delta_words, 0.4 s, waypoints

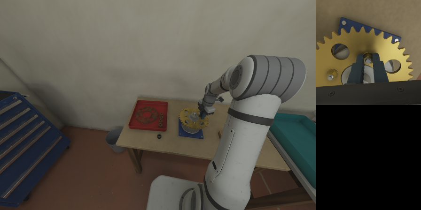R 312 559 499, 0 100 0, 26 0 -97, 14. Base. Head 10 42. Camera 703, 0 67 74, 100 0 0

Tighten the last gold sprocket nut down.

R down 1 cw 56 close 14 B500500500 E499500
